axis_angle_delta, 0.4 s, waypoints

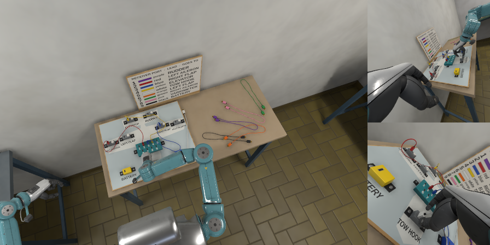R 504 -46 72, 0 -17 -99, 100 0 0, 13, tips 16 27 124, 15 67 125, 7 43 69. L 467 391 241, -4 -31 -95, -76 63 -17, 16, tips 15 -25 124, 15 -68 125, 7 -44 74. Base. Camera 93 -127 1356, 41 -13 -90, -33 -94 -2

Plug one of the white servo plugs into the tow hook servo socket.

right position: 0.0 -0.2 0.6; rotation: 1.00 -0.01 0.00 9.3; gripper: 1.3; thumb: 0.0 0.0 0.0; index: 0.0 0.0 0.0; middle: 0.0 0.0 0.5
left position: 0.0 0.0 0.0; thumb: 0.0 0.0 0.0; index: 0.0 0.0 0.0; middle: 0.0 0.0 0.0
base: 0.0 0.0 0.0
